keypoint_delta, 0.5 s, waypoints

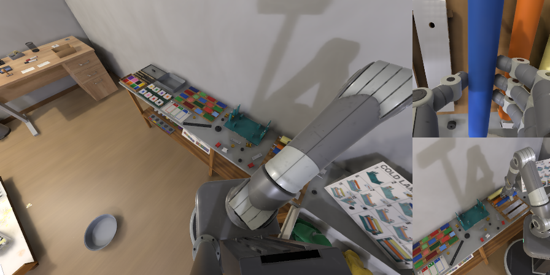R 553 811 351, 6 99 8, 63 -10 77, 34, tips 0 -29 175, 30 28 178, 0 28 178, -30 28 178. Base. Camera 897, 0 84 54, 100 0 0

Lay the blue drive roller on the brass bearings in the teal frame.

R390430662501497501483504478t500523491i500487496m500488496r500487496 B500500500
